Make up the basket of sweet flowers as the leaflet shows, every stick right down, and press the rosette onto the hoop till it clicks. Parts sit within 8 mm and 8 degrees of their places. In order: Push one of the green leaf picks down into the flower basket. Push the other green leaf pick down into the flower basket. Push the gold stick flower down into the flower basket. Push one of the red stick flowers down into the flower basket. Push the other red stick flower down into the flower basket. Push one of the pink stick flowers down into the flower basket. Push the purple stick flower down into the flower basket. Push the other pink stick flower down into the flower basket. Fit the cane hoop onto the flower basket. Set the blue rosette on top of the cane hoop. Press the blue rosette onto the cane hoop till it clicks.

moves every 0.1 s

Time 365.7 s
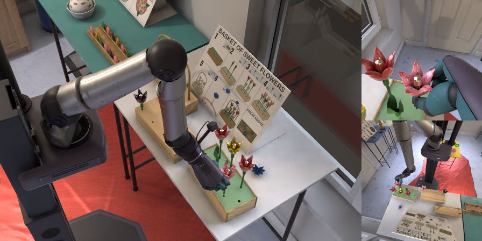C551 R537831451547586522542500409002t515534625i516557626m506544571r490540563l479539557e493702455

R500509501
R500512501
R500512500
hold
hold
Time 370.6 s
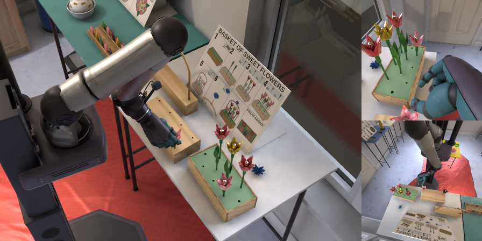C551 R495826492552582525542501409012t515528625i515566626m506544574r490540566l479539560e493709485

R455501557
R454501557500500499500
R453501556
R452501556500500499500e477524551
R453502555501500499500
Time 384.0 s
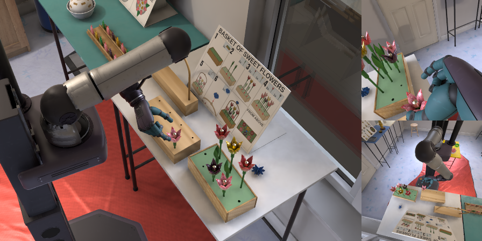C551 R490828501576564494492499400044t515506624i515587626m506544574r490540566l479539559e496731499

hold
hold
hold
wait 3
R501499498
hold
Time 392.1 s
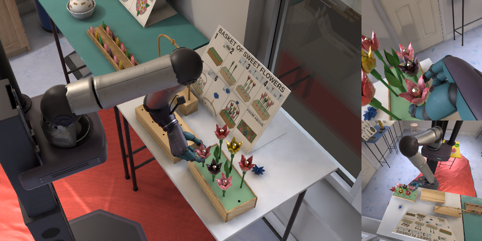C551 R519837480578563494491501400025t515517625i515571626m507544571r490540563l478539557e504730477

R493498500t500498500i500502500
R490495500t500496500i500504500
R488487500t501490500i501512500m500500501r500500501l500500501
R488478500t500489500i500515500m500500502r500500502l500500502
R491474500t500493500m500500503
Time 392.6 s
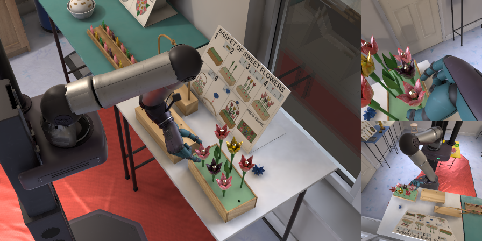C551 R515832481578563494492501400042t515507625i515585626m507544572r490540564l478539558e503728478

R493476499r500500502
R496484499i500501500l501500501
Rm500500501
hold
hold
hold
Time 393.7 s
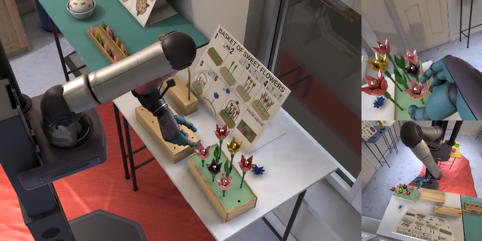C551 R512822490576565504504501400027t515517624i515574625m507544574r490540566l479539559e499718479

R488475546499477506500t500509500i500496500e485475510
R489478546499476506500t501503500i500496500
R490480545498475506500i500499500
R492482544498475506500t500501500i500497500m500500499r500500499l500500499
R493484544498475506500t500502500i500499500m499500500r500500501l500500501
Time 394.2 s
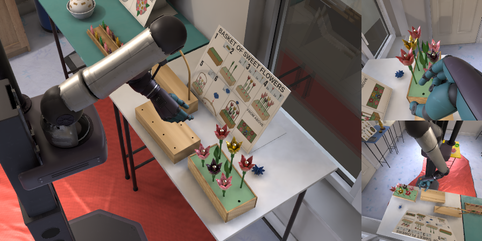C551 R507814510564572526538500407019t515522624i515570625m507544574r490540565l479539559e493707483

R493485543497475506500i500498500m500500499r500500499l500500499
R494486542497475506500t499500500i500501500m500500501r500500501l500500501
R493486542496475505500t500503500i500497500m500500499r500500499l500500499e489483497
R494486542496475505500t500501500i499500500m500500501r500500501l500500501e490484495
R494486542496475505500t500503500i500497500m500500499r500500499l500500499
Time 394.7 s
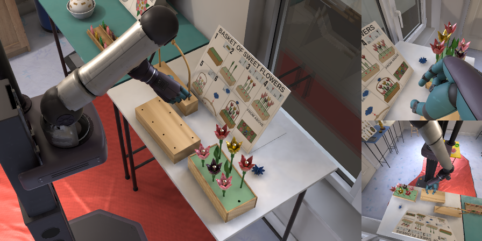C551 R504808528546578542568500426016t515525624i515569625m506543573r490540566l479539559e487700483

R494486541496475504500t500499500i500501500m500500501r500500501l500500501
R494485542495474504500
R493485542495474503500
R494484543494475503500
R493484544494475503500
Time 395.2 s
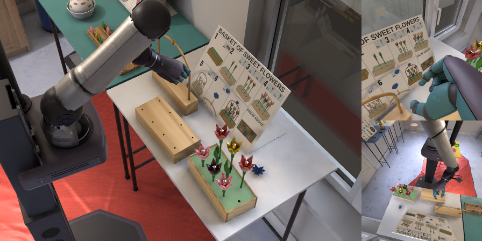C551 R501803545527583548588500452017t515524624i515570625m506543574r490540566l478539560e483694481

R493483546494475503500e494492498
R492483548494475502500
R492482550494475502500
R492482551494476501500
R492481550495478501500
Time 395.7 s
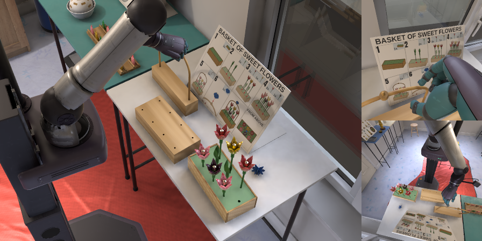C551 R497797565507589546599500485017t515524624i515570625m506543574r490540566l478539560e480691482

R492483545496481500500
R493486535497486500500
R495490524498490500500
R497494513
hold
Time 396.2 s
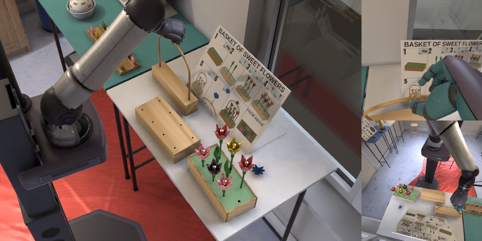C551 R494792580498591542600500505017t515524624i515570625m506543574r490540566l478539560e479691486

hold
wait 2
R500505500
R499512502
R499520503e510517511
R499524503t500505500i500496500
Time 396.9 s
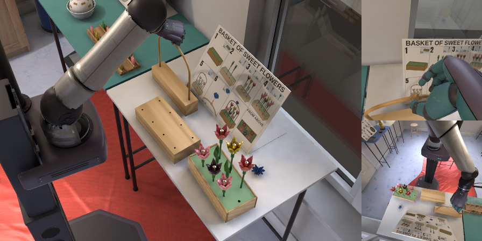C551 R494794580498591542600500505017t515524624i515570625m506543574r490540566l478539560e481694488

R500522501
R501516499t500505500i500495500
Rt500505500i500495500
Rt500504500i500495500
Rt500504500i500495500
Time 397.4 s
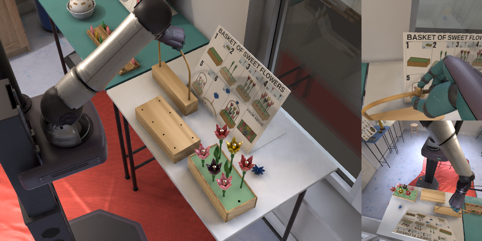C551 R495802581498591542600500505007t515531624i516563625m506543574r490540566l478539560e483698490

R499500499t500504500i500495500
Rt500502500i500497500
Rt500503499i500497499m500500499r500500499l501500499
Rm500500498r500500497l501500498
Rt500505499i501495499m500500497l500500497
Rm500500497r500500497
hold
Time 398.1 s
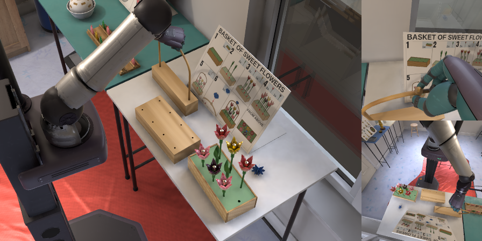C551 R494802581498591542600500505004t515533625i516560626m506544572r490540564l479539558e483698491

R500496498
R500489499
R500479499
R499469498
R499461498
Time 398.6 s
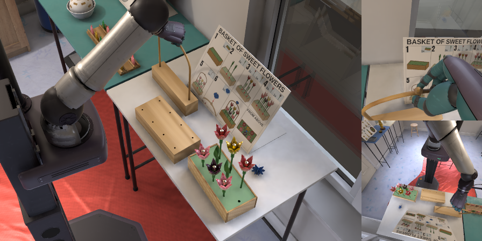C551 R495795581498591542600500505004t515533625i516560626m506544571r490540563l478539557e481695489

R499456498
R501452495e484476477
R503448488e482473470
R506446477e478470461
R509445466
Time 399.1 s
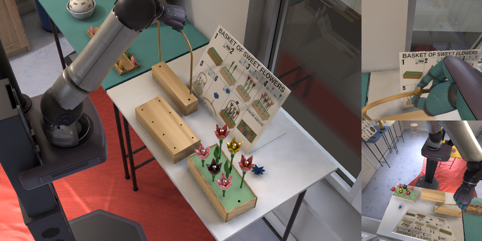C551 R496775577498591542600500505004t515533625i516560626m506544571r490540563l478539557e474684478

R512448456
R514451450500501500500
R516455446
R516458444
R516462444
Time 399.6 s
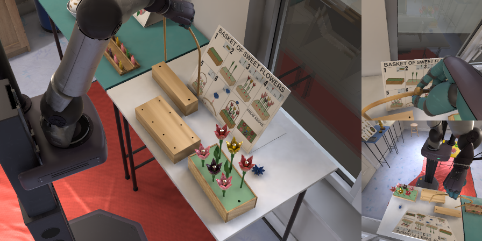C551 R503756557498590543600500504004t515533625i516560626m506544571r490540563l478539557e457671457

R515468446500501500500e450485464
R515472449e460492465
R516477447e476501457
R517479444500501500500e490510446
R518481437e496518437
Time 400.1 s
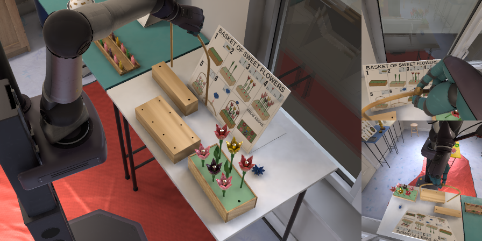C551 R509745535499591542600500503004t515533625i516560626m506544571r490540563l478539557e443669439

R518484433e497524433
R518488431500501500500e495528433
R519492430e493532437
R519496430500502500500e491534441
R519499430e489535446
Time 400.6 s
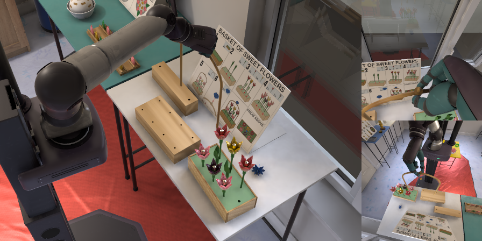C551 R517741507499590543600500502004t515533625i516560626m506544571r490540563l478539557e441680413

R520502431e488536451
R520505431500501500500e487537456
R522509433e488537460
R523513435t501505499m500500499l501501499
R524520443500501500500
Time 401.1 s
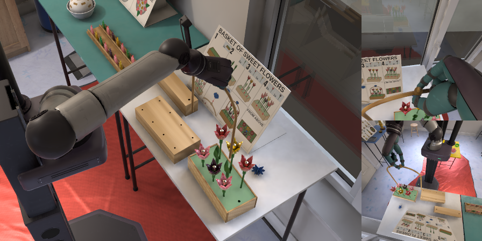C551 R527744480500590543600500501004t515533625i516560626m506544570r490540562l479540556e436695394

R524527453
R523539467
R520550481499501499500e513513494
R516559493e517507500
R510564500
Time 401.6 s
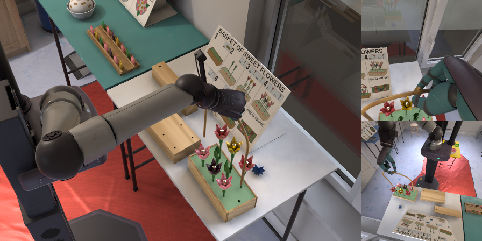C551 R536763469500590543600500500004t515533625i516560626m507544570r490540562l479540556e440705388

R506562502500501500500
R502555503
R500542502
R499528502
R499516501
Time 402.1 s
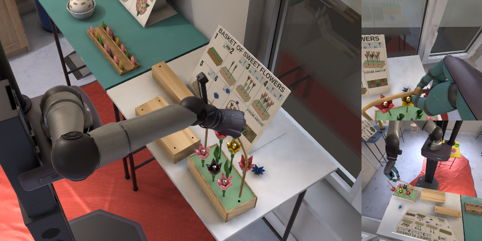C551 R537782469501590543600500499004t515533625i516560626m506544570r490540562l479540556e447707389

R499508501
R499503500
hold
hold
hold
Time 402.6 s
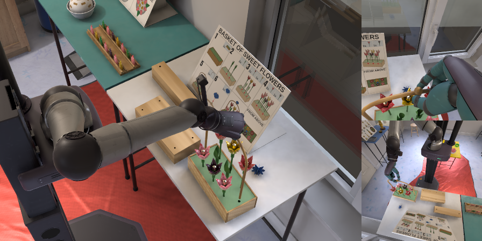C551 R537784469501590543600500499004t515533625i516560626m507544570r490540562l479540556e448707389

hold
hold
R498499502
hold
hold
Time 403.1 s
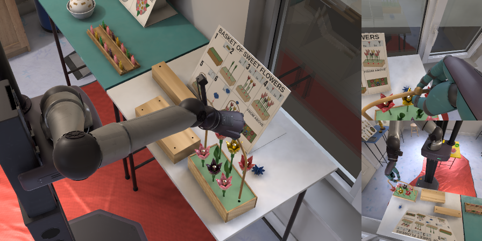C551 R537784470501590543600500499004t515533625i516560626m506544570r490540562l479540556e448707389

hold
hold
R499505498500500499500
R498510497500501499500
R497510498500501499500
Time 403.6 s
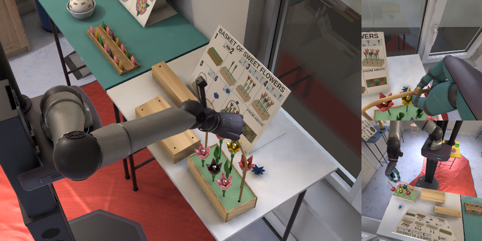C551 R537786469501590543600499498004t515533625i516560626m507544570r490540562l479540556e448707389

R498508499
R498507500
R499507501
R499506501
hold
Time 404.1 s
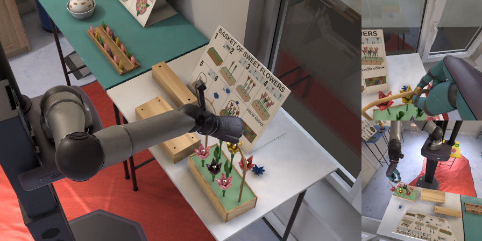C551 R537789469502590543600499498004t515533625i516560626m507544570r490540562l479540556e449708389

hold
hold
hold
R499503500
R499507500
R499513500
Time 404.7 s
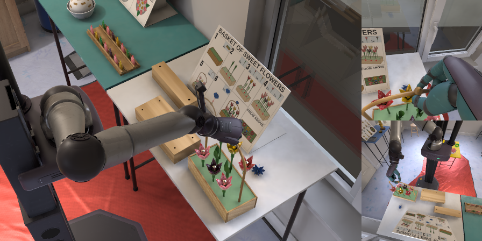C551 R537790469502590543600499498004t515533625i516560626m507544570r490540562l479540556e450708389

R499516501
R499518501
R499518500
R499515500
R499511500
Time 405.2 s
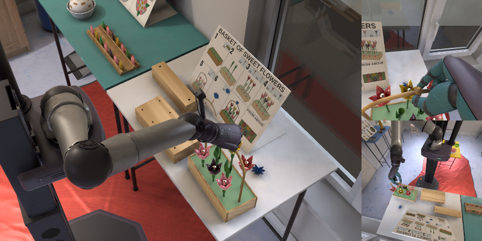C551 R537797469502590543600499498004t515533625i516560626m507544570r490540562l479540556e453713388

R499506501
hold
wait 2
R498499500t501503499i500496499
R498497500t500501500i500499500
R499493500t500499500i500501500
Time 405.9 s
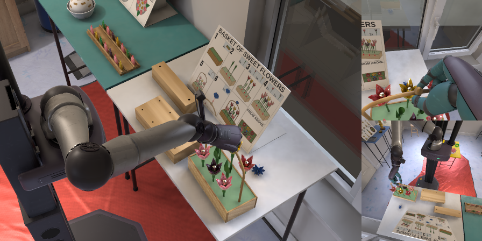C551 R537798469502590543600499498004t515533625i516560626m507544570r490540562l479540556e453714387

R499486501t500497500i500503500
R499475499t500495500i500505500e489479507
R499465497t500490499i499510499m500500502r500500502l500500502e483475507
R499464494t500493499i500507499
R499469494t500496499m500499503
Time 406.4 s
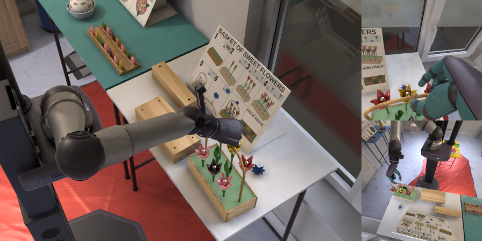C551 R537788468502590543600499498017t515524624i515569625m507544571r490540564l479540557e448707390

R498480496m500500502r500500502l500500501
Rt500501500m500500502l500499501
Ri499499500
Rl500499501
hold
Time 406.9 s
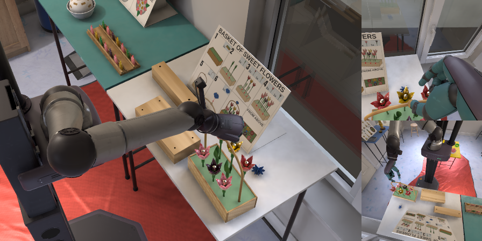C551 R537784467502590543600499498017t515524624i515569625m507543574r490540566l479539559e445705390

hold
Re500489507
Re501472520
Re502459532
Re502457537
Re503463536
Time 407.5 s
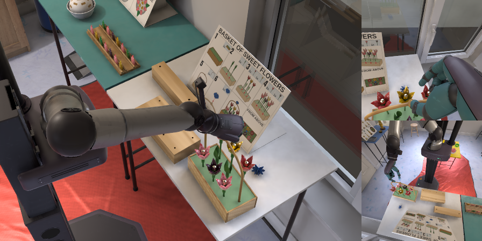C551 R537784467502590543600499498017t515524624i515569625m507543574r490540566l478539559e446694398

Re502471532
Re502478527
Re502483522
Re502487517
Re502490514
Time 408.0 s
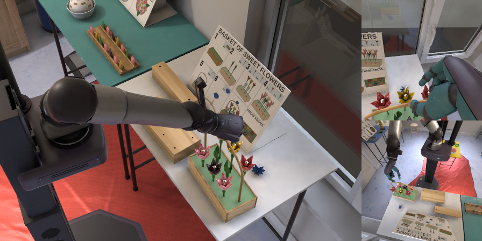C551 R537784467502590543600499498017t515524624i515569625m507543574r490540566l478539559e447685408

Re502492512
Re502493511
hold
Re501495508
hold
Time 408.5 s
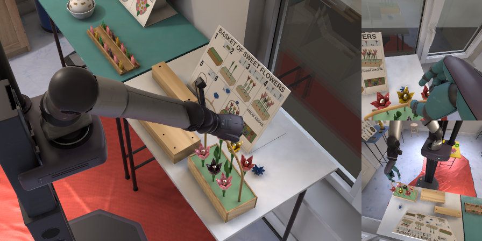C551 R537784467502590543600499498017t515524624i515569625m507543574r490540566l478539559e447682412

hold
hold
hold
hold
R502493502498499499500t500496500i500504500
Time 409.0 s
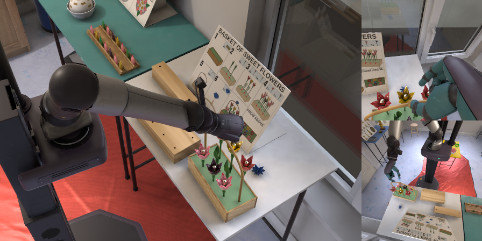C551 R537784467502590543600499498017t515524624i515569625m507543574r490540566l478539559e447681413

R505487506496499500500t500487500i500513500
R509481514491500502500
R513480520488503505500e507473557
R516483522486508507500e511474569
R519488519486514508500e514481568
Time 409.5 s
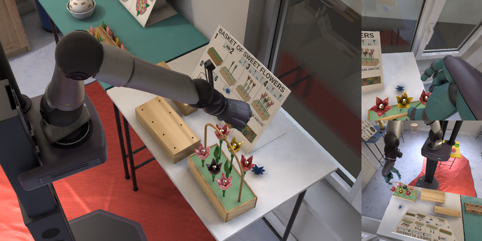C551 R541778472498595530600504494036t515512624i515582625m507544574r490540566l478539559e449674429

R520493514487519507500e515488562
R520496510489522506500e516494554
R519499508491524504500
R518501507493525502500
R516504506495525500500
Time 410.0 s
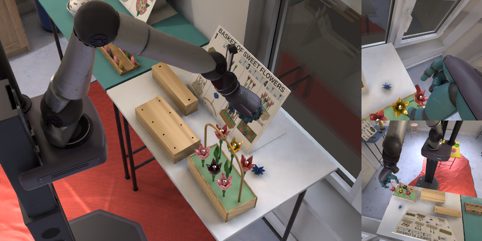C551 R550778476497598518592509462036t515512624i515582625m507544574r490540566l478539559e456671451

R515505505496525499500
R514506505497525498500
R514507505497525497500
R513509505498525496500
R511510505498526495500
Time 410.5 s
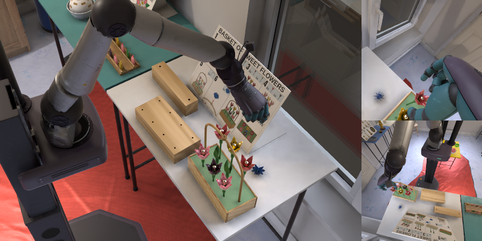C551 R555780478505599513576505435036t515512624i515582625m507544574r490540566l478539559e464675462

R510511505499526495500
R509511506500525494500
R508513506500525494500
R507514505500525493500
R507515506500524493500
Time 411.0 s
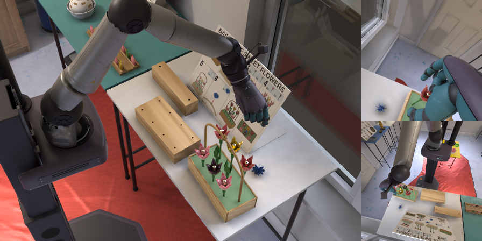C551 R560786481518598508545499411036t515512624i515582625m507544574r490540566l478539559e471681471

R506516506501524492500
R504518507501524492500
R503520507501524492500e517522526
R502522507501524492500
R501523507501524492500
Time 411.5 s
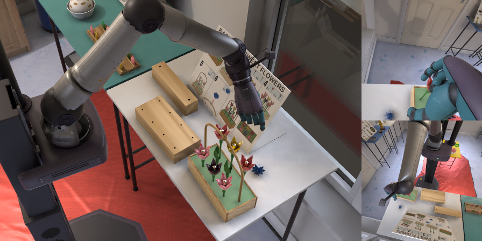C551 R563793483530596502515497401036t515512624i515582625m507544574r490540566l478539559e478689481

R500525508501524491500
R499527508501523491500
R498528508501521492500
R497527507501518494500
R497523505501514496500
